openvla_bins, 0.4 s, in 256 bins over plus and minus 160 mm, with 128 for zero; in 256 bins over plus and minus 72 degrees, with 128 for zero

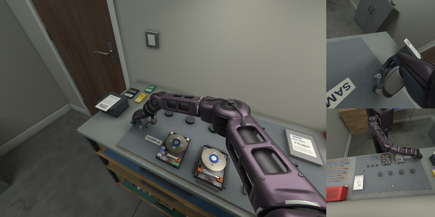R -110 91 655, 0 73 68, -98 -14 15, 9, tips 15 24 91, 15 55 92, 5 36 62, -8 34 55, -18 33 50. Base. Camera 1373, 0 -73 -68

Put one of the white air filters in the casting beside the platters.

128 128 128 128 128 128 7 128 131 128 128 122 128 128 128 128 128 128 128 128 128 128 128 128 128
